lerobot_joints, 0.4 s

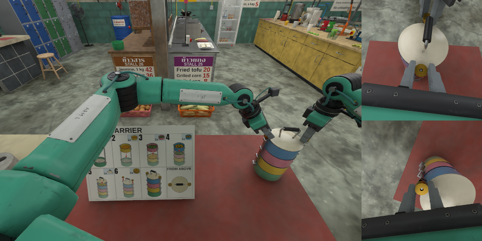R joints 80 41 -69 83 -99 103 166, 676 -285 225, 0 0 -100, -80 59 0, 24. L joints 93 14 -97 83 -75 41 -17, 651 -152 232, 13 -69 -71, -98 -19 0, 25. Torso joints 590. Base. Camera 138 26 642, 73 25 -63, 32 -95 0
{"right_j1.pos": 80.1, "right_j2.pos": 41.1, "right_j3.pos": -68.8, "right_j4.pos": 83.3, "right_j5.pos": -99.5, "right_j6.pos": 103.2, "right_j7.pos": 166.2, "right_grip.pos": 22, "left_j1.pos": 93.4, "left_j2.pos": 13.9, "left_j3.pos": -97.2, "left_j4.pos": 82.6, "left_j5.pos": -74.6, "left_j6.pos": 40.5, "left_j7.pos": -16.7, "left_grip.pos": 22, "t1.pos": 589.7, "forward.pos": 0.0, "left.pos": 0.0, "turn_left.pos": 0.0}

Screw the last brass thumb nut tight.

{"right_j1.pos": 80.2, "right_j2.pos": 41.1, "right_j3.pos": -68.6, "right_j4.pos": 83.0, "right_j5.pos": -98.9, "right_j6.pos": 103.3, "right_j7.pos": 165.3, "right_grip.pos": 36, "left_j1.pos": 93.3, "left_j2.pos": 13.8, "left_j3.pos": -97.2, "left_j4.pos": 82.5, "left_j5.pos": -74.6, "left_j6.pos": 40.5, "left_j7.pos": -16.6, "left_grip.pos": 0, "t1.pos": 589.7, "forward.pos": 0.0, "left.pos": 0.0, "turn_left.pos": 0.0}
